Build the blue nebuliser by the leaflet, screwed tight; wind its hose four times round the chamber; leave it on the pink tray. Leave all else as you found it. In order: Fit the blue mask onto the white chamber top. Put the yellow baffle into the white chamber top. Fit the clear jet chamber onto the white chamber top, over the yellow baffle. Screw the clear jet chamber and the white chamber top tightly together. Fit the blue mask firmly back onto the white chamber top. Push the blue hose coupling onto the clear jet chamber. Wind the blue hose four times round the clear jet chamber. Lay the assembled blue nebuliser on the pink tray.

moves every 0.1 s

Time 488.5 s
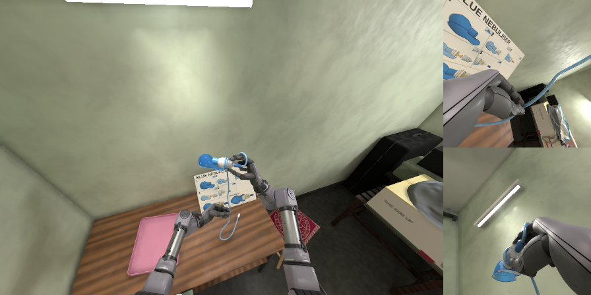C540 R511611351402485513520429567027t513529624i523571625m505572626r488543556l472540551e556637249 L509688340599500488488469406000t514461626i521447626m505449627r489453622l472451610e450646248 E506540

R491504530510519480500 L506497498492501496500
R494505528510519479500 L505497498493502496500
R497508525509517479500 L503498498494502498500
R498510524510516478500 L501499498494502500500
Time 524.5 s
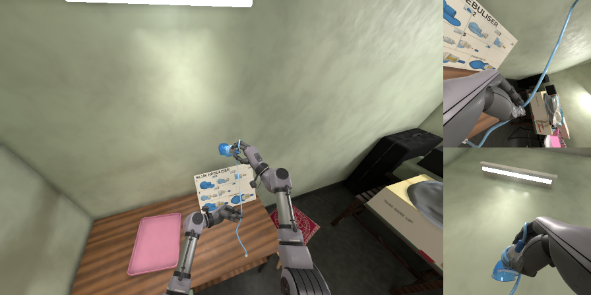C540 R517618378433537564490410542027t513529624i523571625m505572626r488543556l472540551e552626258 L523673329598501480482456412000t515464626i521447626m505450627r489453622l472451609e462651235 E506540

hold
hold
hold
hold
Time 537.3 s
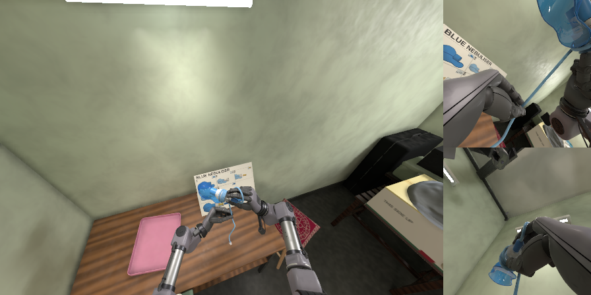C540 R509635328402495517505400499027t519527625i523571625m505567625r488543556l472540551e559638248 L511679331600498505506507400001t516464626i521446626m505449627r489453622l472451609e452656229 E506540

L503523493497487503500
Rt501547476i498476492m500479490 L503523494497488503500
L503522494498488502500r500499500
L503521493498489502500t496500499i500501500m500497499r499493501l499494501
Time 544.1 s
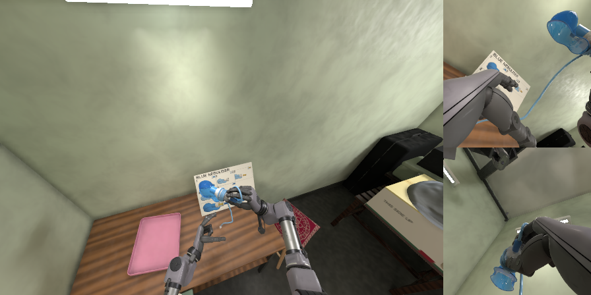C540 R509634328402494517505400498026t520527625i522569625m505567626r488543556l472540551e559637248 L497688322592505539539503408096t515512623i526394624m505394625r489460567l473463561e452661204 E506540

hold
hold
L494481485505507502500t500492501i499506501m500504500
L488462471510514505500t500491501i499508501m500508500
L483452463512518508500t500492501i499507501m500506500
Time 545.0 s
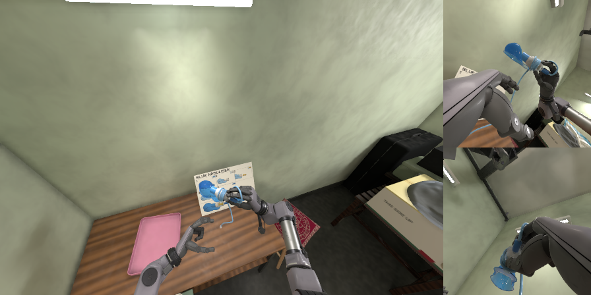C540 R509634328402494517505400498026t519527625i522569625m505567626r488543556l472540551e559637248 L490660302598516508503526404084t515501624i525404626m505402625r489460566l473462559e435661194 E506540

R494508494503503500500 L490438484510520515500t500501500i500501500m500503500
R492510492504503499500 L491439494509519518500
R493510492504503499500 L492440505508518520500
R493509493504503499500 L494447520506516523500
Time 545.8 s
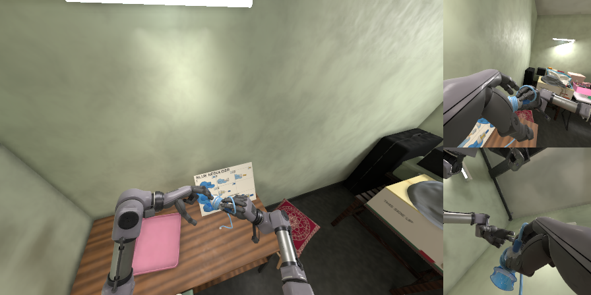C540 R503642322403496525501401488026t519527625i522569625m505567626r488543556l472540551e555644241 L483626314568569476446524419082t515502624i525405626m505405625r489460566l473462559e431649243 E506540

R493510492504503499500 L504512554501503520500
R496506495 L504511533501501512500
L502506512
R500500499 L500503501500499502500
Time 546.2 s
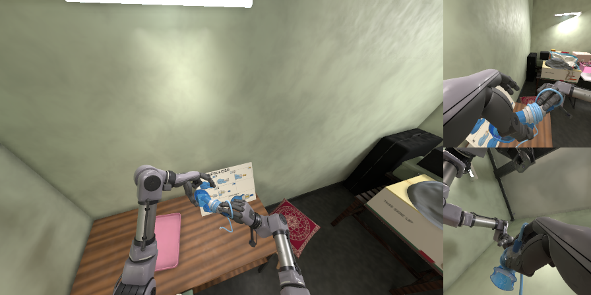C540 R501645320404496528500401484026t519527625i522569625m505567626r488543556l472540551e554645239 L484629329553580474440514421082t515501624i525405626m505405625r489460566l473462559e442641256 E506540

hold
hold
hold
hold
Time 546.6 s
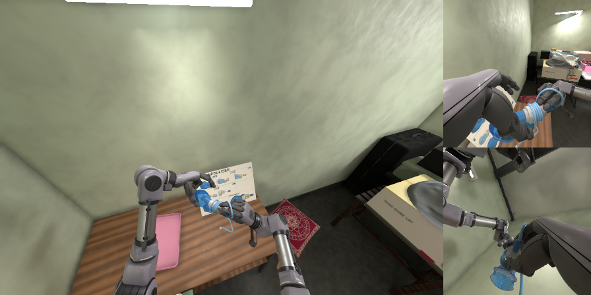C540 R501645320404496527500401484026t519527625i522569625m505567626r488543556l472540551e554645239 L484629329553581474441513421082t515501624i525405626m505405625r489460566l473462559e443641256 E506540

L505510499501500499500t500496500i500503500m500504500
L509518498t500495500i500504500m500505500
L511523496500499499500i500504500
L511520497500499499500t500494500m500502500
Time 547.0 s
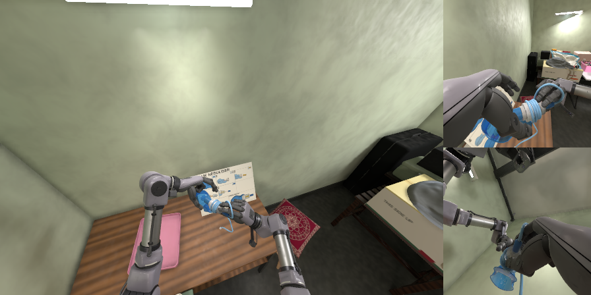C540 R501645320404496527500401484026t519527625i522569625m505567626r488543556l472540551e554645239 L487636328554580475441515420073t515497624i525409626m505409625r489460566l473462559e446643253 E506540

L510518497t500499500
L509515497501500499500t500501500i500501500
L508513497
L507511497
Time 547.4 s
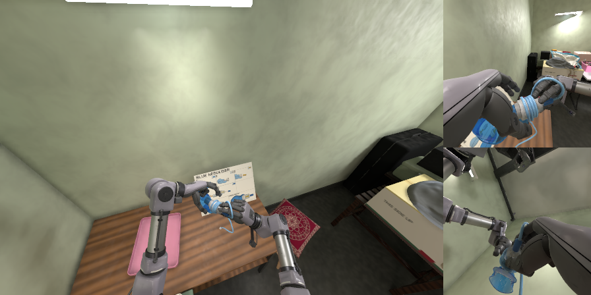C540 R501645320404497527499401485026t520527625i522569625m505567626r488543556l472540551e554645239 L491642327555580476442516420072t515497624i524410625m505410625r489460566l473462559e449646249 E506540

L504507498l500500501
hold
hold
hold
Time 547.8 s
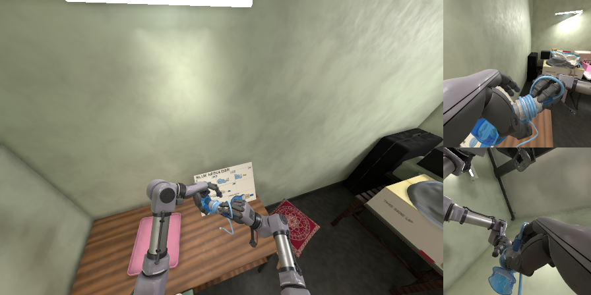C540 R501645320404497527499401485026t521527625i522570626m505567626r488543556l472540551e554646238 L491643327555580476442516420072t515497624i524410625m505410625r489460566l473462559e450647248 E506540

hold
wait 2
R499496500498501498500
R499494499495502493500
R499492498494502491500 L501503499
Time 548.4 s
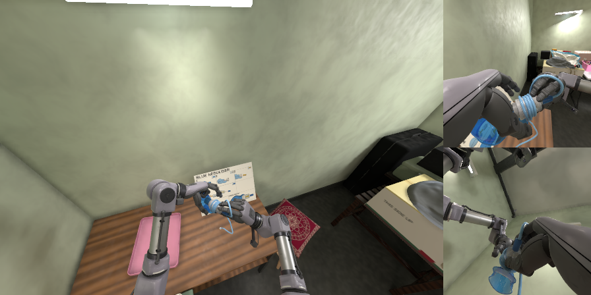C540 R501644320404503528493401489026t521527625i522570626m505567626r488543556l472540551e554648235 L491643327555580476442516421072t515497624i524410625m505410625r489460566l473462560e450647248 E506540

R499492499494502491500
R499492500493502491500
R499494500493502491500
R498494499493503490500
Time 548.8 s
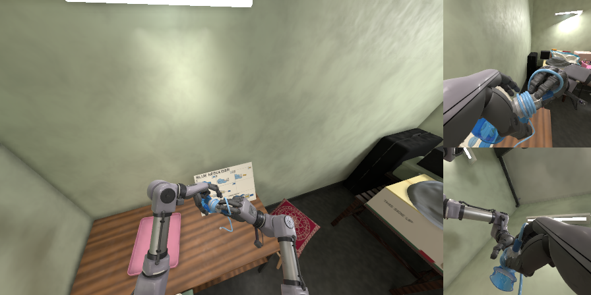C540 R501642320406519530480402499026t520527625i522569626m505568626r488543556l472540551e552651229 L492643326555580476442516420072t515497624i524410625m505410625r489460566l473462560e450647248 E506540

R498494500493503491500
R499496500496502494500
hold
hold
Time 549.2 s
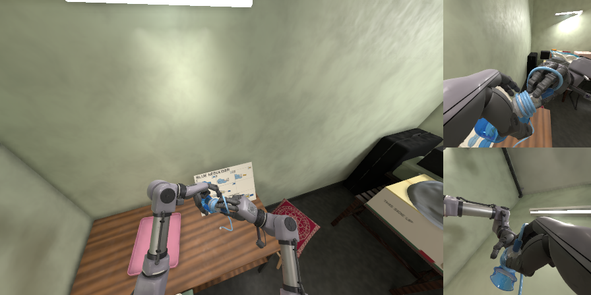C540 R501640320410530531471405506026t519527625i522569626m505568626r488543556l472540551e550653227 L492643326555580476442516420072t515497624i524410625m505410625r489460566l473462560e450647248 E506540

hold
L500499501t500496500i500503500m500504500
L500499502t500494500i500505500m500505500
L500499502m500505500
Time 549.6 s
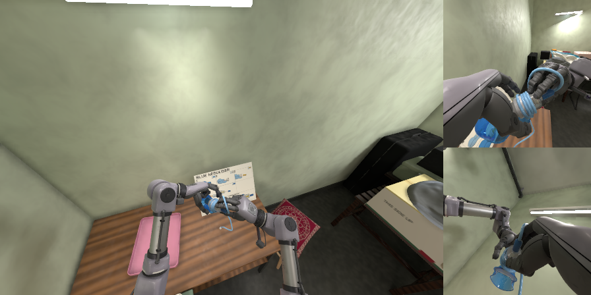C540 R501640320410530531471405506026t519527625i522569626m505568626r488543556l472540551e550653227 L492643327555580476442516420064t515493624i524413625m505414625r489460566l473462560e450646248 E506540

L499499502t500498500i500501500m500501500
Lt500494500i500503500m500503500l500500499
Lt500499500i500501500m500501500
Lt500496500i500504500m500505500
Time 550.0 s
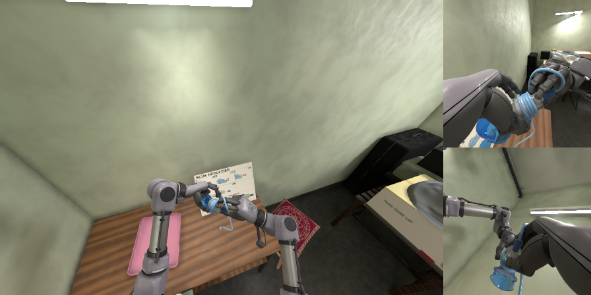C540 R501641320410530531471405506026t519527625i522569626m505568626r488543556l472540551e550653227 L491643327555580476442516420058t515489624i524416625m505416625r489460566l473462559e450646249 E506540

Lt500496500i500505500m500505500
R500499500 Lm500505500
Lt500496500i500505500m500505500l500500501
Lt500496500i500505500m500505500
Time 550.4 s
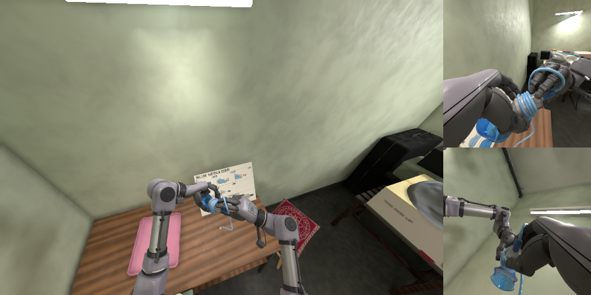C540 R501640320410530531471405506026t519527625i522569626m505568626r488543556l472540551e550653227 L491643327555580476442516420049t515486624i523421625m505423625r489460566l473462559e450646249 E506540

Lt500496500i500505500m500505500
Lt500496500i500505500m500505500
Lt500495500i499505500m500505500
Li499506500m500505500
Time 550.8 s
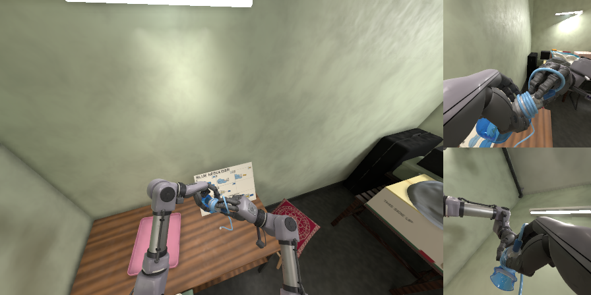C540 R501640320410530531471405506026t519527625i522569626m505568626r488543556l472540551e550653227 L491643327555580476442516420044t515485625i523423626m505429625r489460566l473462560e450646249 E506540

Lt500495500i499506500m500505500
Lt500494499i500504499m500505500
Lt500494500i500502499m500505500
Lt501499500m500505500
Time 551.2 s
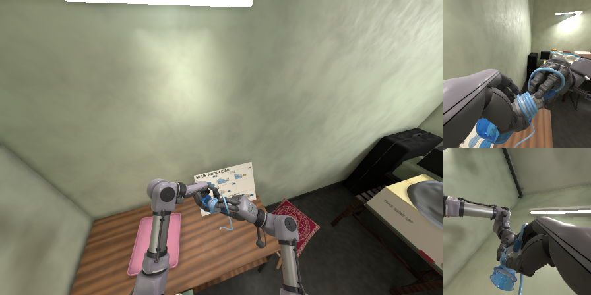C540 R501640320410530531471405506026t519527625i522569626m505568626r488543556l472540551e550653227 L491643327555580476442516420040t514484625i523424626m505434626r489460566l473462560e450646249 E506540

Lt501498500i500501500m500501500
Lt501491498i500505499m500503498l500500499
Lt501483497i499509498m500506497r500500497l500500497
Lt502480496i499511498m500508497
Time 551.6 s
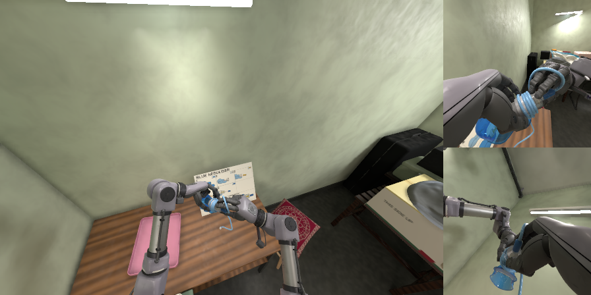C540 R501640320410530531471405506026t519527625i522569626m505568626r488543556l472540551e550653227 L491643327555580476442516420037t514482624i523425625m505435625r489460564l473462558e450646249 E506540

Lr500500497l500500497
Lr500500497l500500498
Ll500500498
Lr500500497l500500498
Lr500499497l500500498
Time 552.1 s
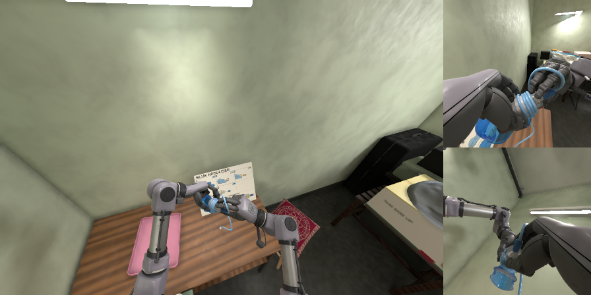C540 R501640320410529531471404506026t519527625i522570626m505568626r488543556l472540551e550653227 L491643327555580476442516420037t514482624i523425625m505435625r489460560l473462555e450646249 E506540

Rt502543480i498478493m500479491 Lt502476495i499512498m500510496l500499498
Rt501540483i498480494m500481492 Lt503475494i499513498m500511496r500499498l500499498
Rt501536486i499482495m500483493r500499501 Lt503474494r500499498l500499498
Rt498520493i499491497m500492496r500498504l500499503 Lt503478495i499512498m500510496
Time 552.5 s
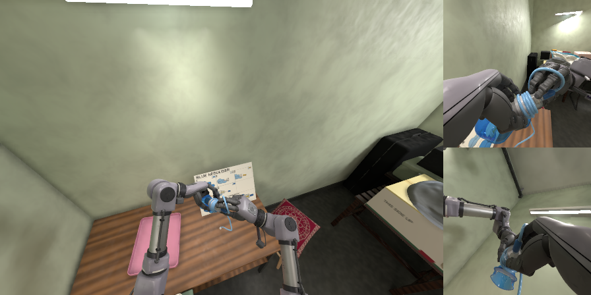C540 R501640320410529531471404506027t519527625i522570626m505568626r488543556l472540551e550653227 L491643327555580476442516420036t514481624i523426625m505436625r488459557l473461552e450646249 E506540

Rt497500499i500501500m500502499r500499505l501498506 Lt503475494i499513497m500511496r500499499l500499499
Rt496493500i500504500m500506500r500498507l500499506 Lt503474493i499514497m500512495r500498499
R500500500t496492500i500504500m500505500r500498507l500499505 Lt503477495i499512498m500510496l500499499
Rt497492500m500505500r500499505l500499503 Lt503480496i499510498m500509497l500499499
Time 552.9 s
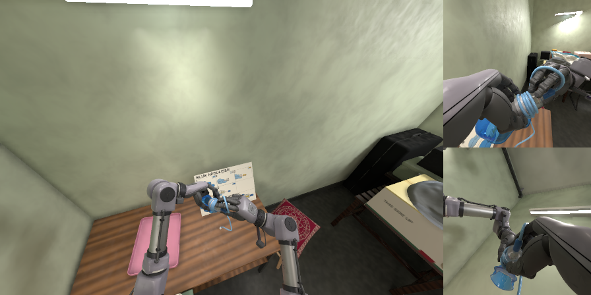C540 R501640320410529531471404506038t515520625i523574626m505573625r489540565l473538558e550653227 L491643327555580476442516420035t514481624i523426625m505436625r488457555l472460551e450646249 E506540

Rt499497500l500499502 Lt502488498i499507499m500506498
Rt500500499
R502499499i500499500
R504498498t501501500
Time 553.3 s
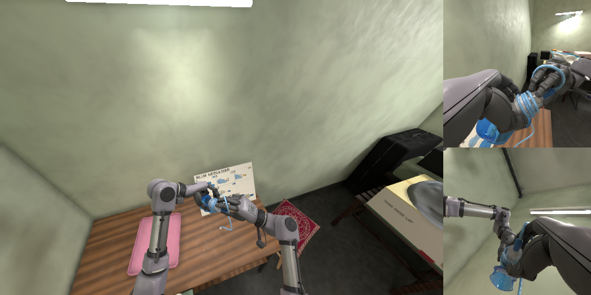C540 R501640320410530531471405506040t515519624i523574625m505575625r489540566l473538559e551653226 L491643327555580476442516420036t514481624i523425625m505435625r488457555l472460550e450646249 E506540

R507497497
R507496496
R508496496
R507496495
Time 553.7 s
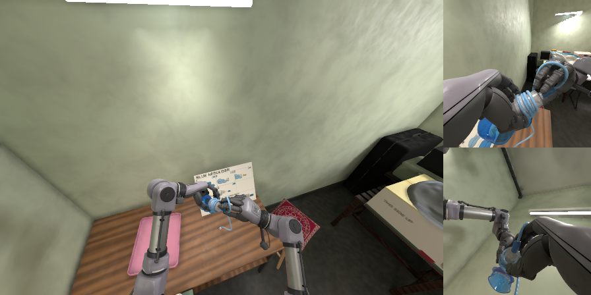C540 R504639318410530531471405506039t515520625i523574625m505574625r489540566l473538559e553653225 L491643327555580476442516420036t514481624i523425625m505435625r488457555l472460550e450646249 E506540

R508496496m500500499
R508496496m500501500 Lt501486498i499508499m500507498
R506496497m500501500 Lt502483497i499509498m500508497
R503497498 Lt502481496i499511498m500510496
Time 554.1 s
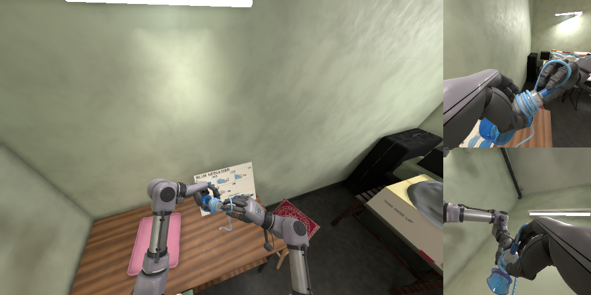C540 R506638317410530531471405506039t515520625i523574626m505572625r489540566l473538559e555654224 L492642327555580476442516420036t515481624i523425625m505435626r488457555l472460550e450646249 E506540

Rm500503501 Lt502478496i499512498m500511496
Lt502476494i499513498m500512495
Rm500504501 Lt502474493i499514497m500513494
hold
